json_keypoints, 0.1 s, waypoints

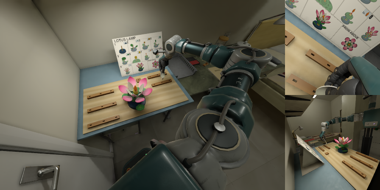R 463 -512 130, -33 10 -94, 87 -35 -34, 0, tips 15 42 124, 24 53 125, 6 53 125, -10 42 57, -22 41 52. Base. Head -37 55. Camera 110 -50 624, 45 -34 -82, -61 -79 0
{"arm": {"points": [502.0, -524.9, 242.3, 454.1, -508.9, 133.0, 471.6, -515.8, 126.1], "thumb": [15.1, 41.8, 124.5], "index": [23.6, 53.4, 125.1], "middle": [6.1, 53.1, 125.4], "ring": [-10.3, 41.5, 56.6], "little": [-21.7, 41.4, 51.5]}, "base": [0.0, 0.0, 0.000], "head": [-0.653, 0.963]}

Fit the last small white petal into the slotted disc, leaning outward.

{"arm": {"points": [497.3, -502.5, 345.4, 454.8, -481.1, 234.8, 471.3, -490.4, 228.4], "thumb": [16.2, 55.8, 119.4], "index": [22.5, 47.8, 123.2], "middle": [5.5, 45.6, 121.7], "ring": [-10.3, 43.5, 55.6], "little": [-21.1, 40.6, 52.1]}, "base": [0.7, 0.0, 0.001], "head": [-0.650, 0.962]}
